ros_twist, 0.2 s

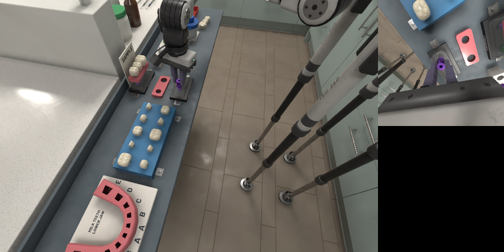R 597 227 939, 0 0 -100, 99 -14 0, 19. Base. Camera 378 669 1403, 21 -50 -84, -93 -37 -1

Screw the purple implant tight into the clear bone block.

twist: {linear: {x: 0.000, y: 0.000, z: 0.000}, angular: {x: 0.00, y: 0.00, z: -1.44}}
gripper: {position: 0.013}
cmd_vel: {linear: {x: 0.000, y: 0.000}, angular: {z: 0.00}}
